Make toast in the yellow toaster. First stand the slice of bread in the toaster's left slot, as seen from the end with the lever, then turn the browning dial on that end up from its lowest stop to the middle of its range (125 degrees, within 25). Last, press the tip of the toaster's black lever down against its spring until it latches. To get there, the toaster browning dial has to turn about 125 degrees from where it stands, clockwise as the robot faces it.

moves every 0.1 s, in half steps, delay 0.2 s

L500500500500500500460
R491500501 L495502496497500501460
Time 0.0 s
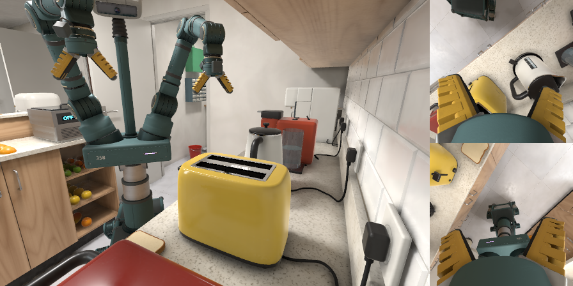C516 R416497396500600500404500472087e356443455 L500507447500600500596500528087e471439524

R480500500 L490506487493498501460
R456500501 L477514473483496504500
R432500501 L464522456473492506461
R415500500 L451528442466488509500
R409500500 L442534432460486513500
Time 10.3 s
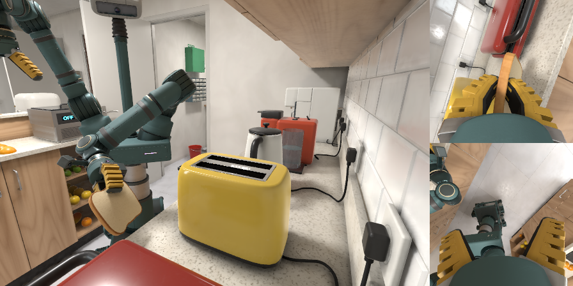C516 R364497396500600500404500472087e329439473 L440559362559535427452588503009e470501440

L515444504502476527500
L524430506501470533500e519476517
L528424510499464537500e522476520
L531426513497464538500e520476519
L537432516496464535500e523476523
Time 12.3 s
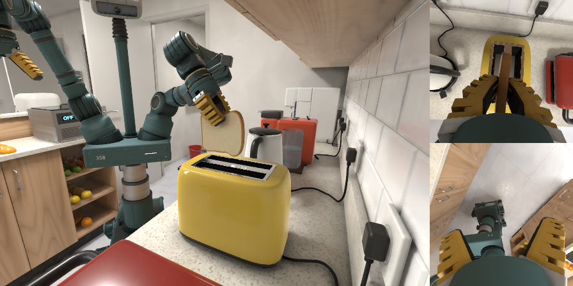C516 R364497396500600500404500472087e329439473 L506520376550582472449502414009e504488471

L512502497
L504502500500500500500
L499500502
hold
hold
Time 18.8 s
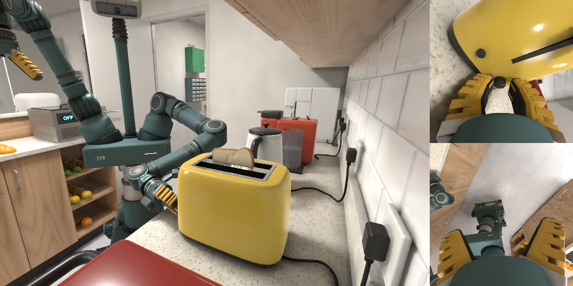C516 R364497396500600500404500472087e329439473 L475583382574514435474416452026e502548462

hold
hold
hold
L500500500500500500487
hold
hold
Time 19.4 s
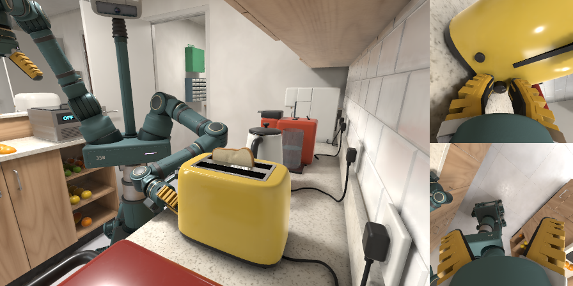C516 R364497397500600500404500472087e329439473 L476583381574514435474416452026e503551464

hold
L501498498499500502492
hold
L502498496501500498500
L502498496509500493500e498504499
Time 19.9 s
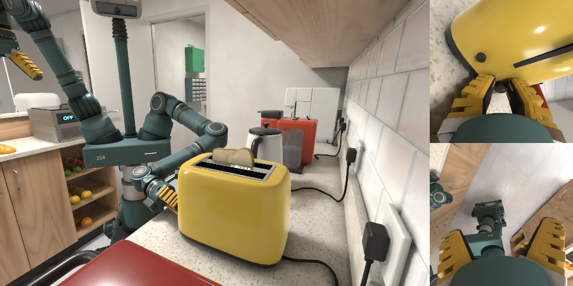C516 R364497397500600500404500472087e329439473 L476583381574515435474416452019e503551464

L500496496521500487500
L500496496535500480506
L500496496546500474500
L501496494551500472500
L501496494551500472500
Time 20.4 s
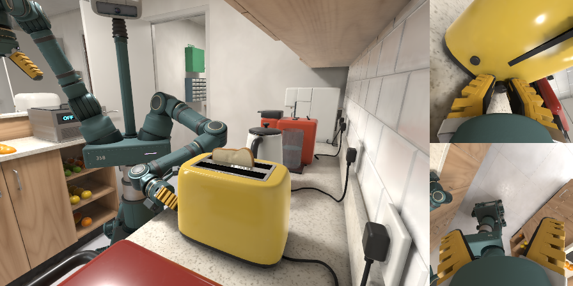C516 R364497397500600500404500472087e329439473 L476583381576519438466430437019e502550463

L501498494552500470500
L500498496552500470500
L500498496551500472500
L500500496551500472500
L500500496551500472500
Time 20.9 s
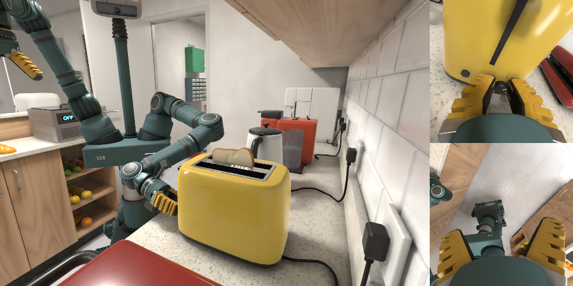C516 R364497396500600500404500472087e329439473 L476582380582525449454476415020e498541455

L500500496551500472500
L500500496552500470500
L502502496551502472500
L502502496551500472500
L501502498551500472500e458460471
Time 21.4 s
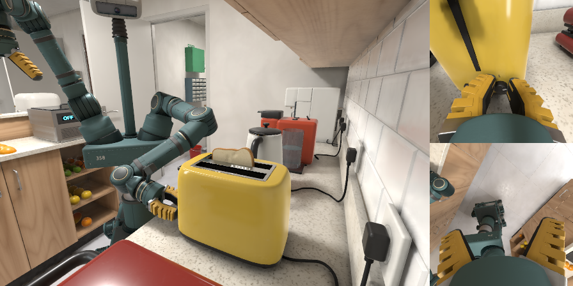C516 R364497396500600500404500472087e329439473 L475582378589525461454530416020e490534448

L501504498551500472500e442444462
L501504498551500472500e434440465
L503504499551500472500e427450467
L503504499549500473500e427454473
L502502501541500476500e441470481
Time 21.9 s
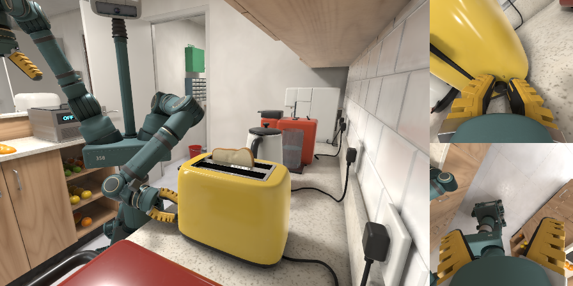C516 R364496396500600500404500472087e329439473 L474583377594518471468574441020e477523440

L504502502531500483500e457480488
L504500502517500492500
hold
hold
L500500500500500500500
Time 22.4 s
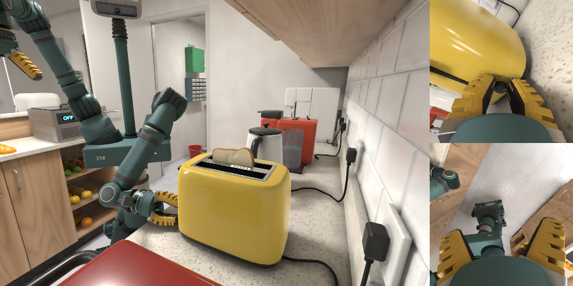C516 R364497396500600500404500472087e329439473 L474583377596511474480591465020e463516435

hold
hold
hold
L500500500500500500500
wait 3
L500500500500500500510
L500500500500500500506
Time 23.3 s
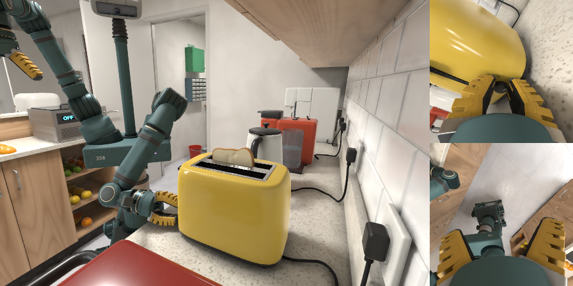C516 R364497396500600500404500472087e329439473 L474584377596511475480592465020e463516435

hold
hold
hold
hold
hold
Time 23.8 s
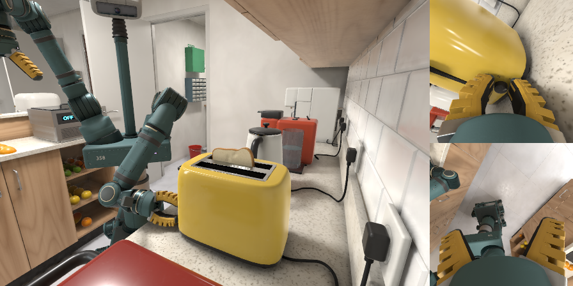C516 R364497396500600500404500472087e329439473 L474583377596511475480592465024e463516435

L497498503
L490496509498500499500e492492499
L478490515e477476497
L468480519e467468495
L466476518e460460496
L471480516e464466498
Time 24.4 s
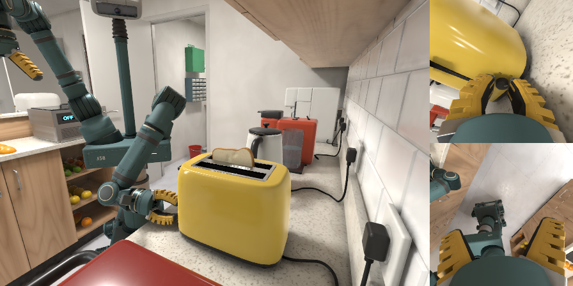C516 R364497396500600500404500472087e329439473 L472583379596511474480591465024e461514434

L483486510e472474499
L492494503e487490499
hold
L500500500
L500500500500500500476
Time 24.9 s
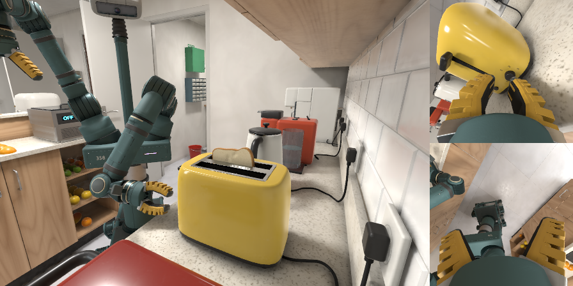C516 R364497397500600500404500472087e329439473 L466578382596511474480591464024e453507434

L501492503495500502500e497486503
L502480505483500508500e495468507
L502460510469500517500e507448514
L504440515454500526500e528430525
L507428518445500531500
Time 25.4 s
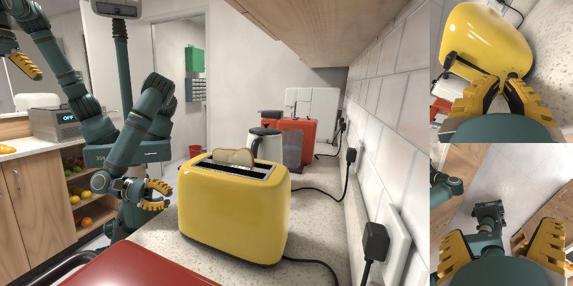C516 R364497396500600500404500472087e329439473 L466575383596513473477587457000e453504434

L509422519439498535500
L507424518440498533500
L507424518438500532500
L511424515438500532500
L521430511441498531500
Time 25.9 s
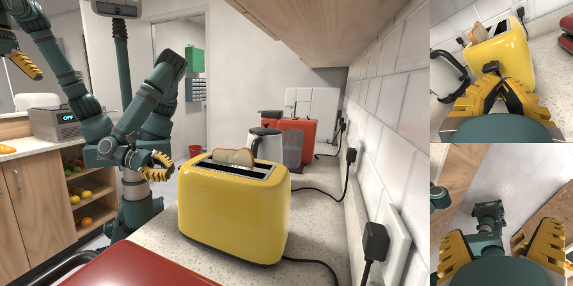C516 R364497396500600500404500472087e329439473 L468556387590523464457545422000e463485444

L535454500454498526500
L546488483474500515500
L542514479489500506500
L525526487
L508530497
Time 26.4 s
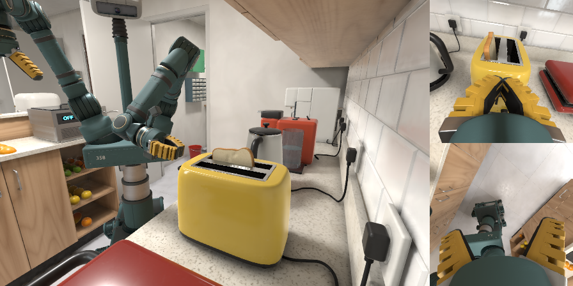C516 R364497397500600500404500472087e329439473 L476545387585526454452501412000e474473455

L502530501
L500536500
L500546500
L501554498e511544481
L500556500e515548480
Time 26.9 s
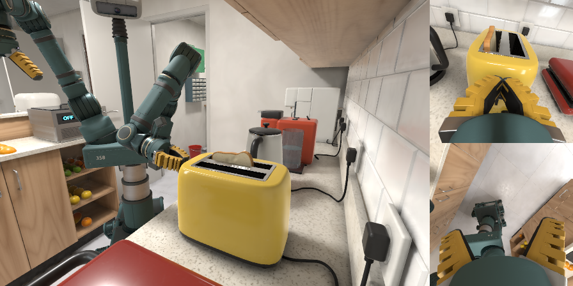C516 R364497397500600500404500472087e329439473 L478553386585526454452500412000e475478453

L500552500
L500546500
L500540500
L500534500
L500526500
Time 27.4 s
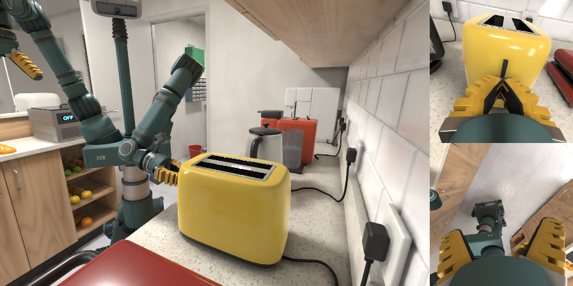C516 R364497397500600500404500472087e329439473 L478564386585525454452500412000e476488448

L500514500
L500508500
hold
hold
L500496500501500503540
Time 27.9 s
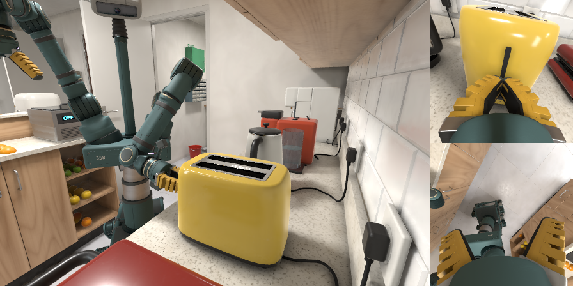C516 R364496397500600500404500472087e329439473 L478568386585525454452500412000e476492446

L495482502499500502540
L477468512500500500540
L455458524500500500540
L432460536500500500540
L421468542500500500540
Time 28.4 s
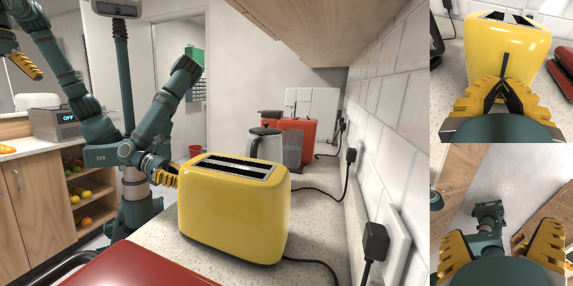C516 R364497396500600500404500472087e329439473 L475564388585526454452500412009e476489447

L424474539
L435478535
L454484526
L471490516e475488498
L488496508e483492499
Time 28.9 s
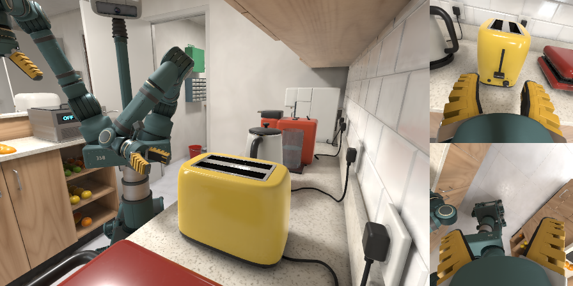C516 R364497396500600500404500472087e329439473 L456556398585526453452500412062e468483447

Le491496501
hold
hold
hold
hold
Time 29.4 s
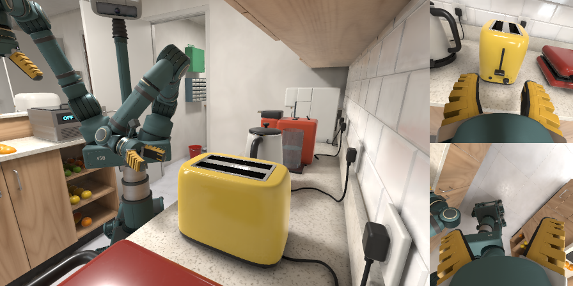C516 R364497397500600500404500472087e329439473 L454555400585526454452500412062e465481447

hold
hold
hold
hold
hold
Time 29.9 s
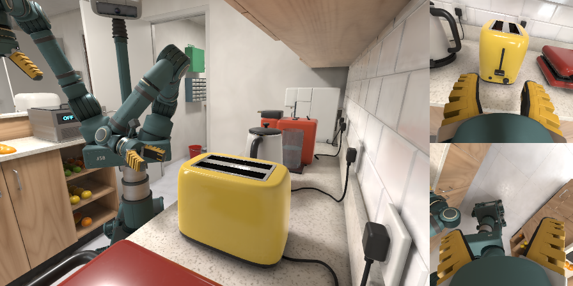C516 R364497396500600500404500472087e329439473 L454555400585526454452500412062e465481447

done
